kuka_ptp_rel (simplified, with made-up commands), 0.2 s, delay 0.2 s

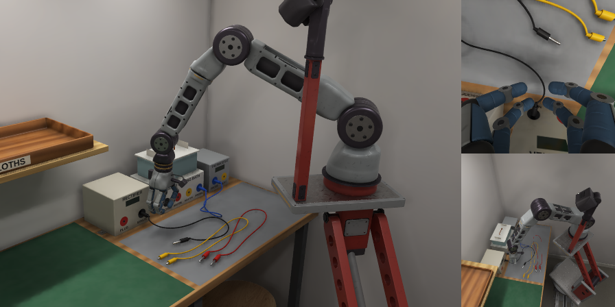R joints -66 58 95 -2 24 -74, 412 546 90, 4 4 -100, -79 62 0, 30, tips 18 -23 131, 18 23 131, -18 15 147, -18 -15 147. Torso joints 581. Base. Camera -1076 689 861, 91 -23 -35, -23 -97 5

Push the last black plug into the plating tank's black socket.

PTP_REL {A1 -0.10, A2 -2.29, A3 3.61, A4 0.45, A5 -0.60, A6 -14.94}
